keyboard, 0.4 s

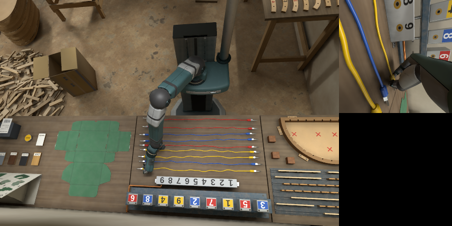R -354 1375 180, -62 77 -10, 9 -6 -99, 2, tips 13 35 124, 16 59 126, 6 44 73. Base. Camera 1388, -13 92 37, 99 14 0

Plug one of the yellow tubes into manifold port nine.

> d12 r47 w7 i8 q9 j6 x2 thumb -1 -4 2 index -1 5 2 middle 0 0 -3
